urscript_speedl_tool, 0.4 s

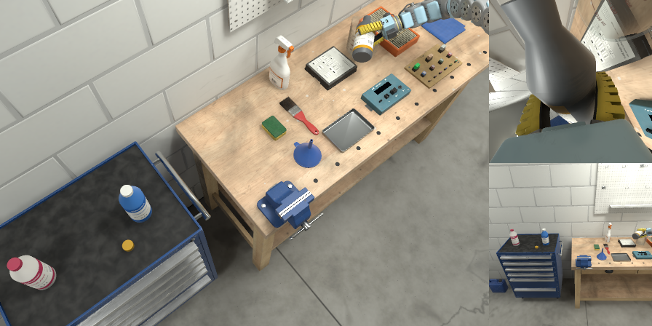R 485 1285 1237, -90 41 -18, 41 91 1, 73. Base. Camera 1396, -1 89 45, 100 1 0

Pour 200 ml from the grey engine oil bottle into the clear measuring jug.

speedl(in_tool([0.001, -0.005, 0.001, 0.00, 0.01, 0.09]), a=5)
rq_move(78)
set_base([0.000, 0.000, 0.000])
